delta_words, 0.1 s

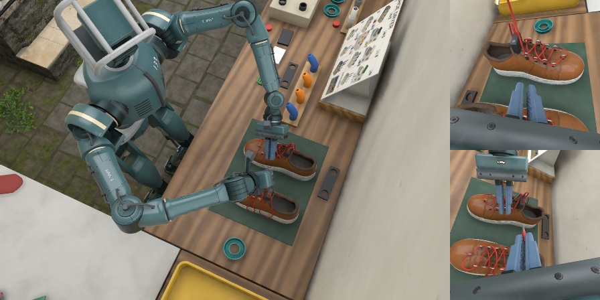R 117 1148 455, 51 69 51, 84 -53 -13, 4. L 138 1248 560, -4 66 -75, -85 37 38, 8. Base. Camera 1392, -2 90 43, 100 2 0

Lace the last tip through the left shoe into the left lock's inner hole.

R left 9 up 26 near 41 tipnear 12 ccw 3 tipright 5 close 4 L up 1 tipaway 0 open 1 B500500500
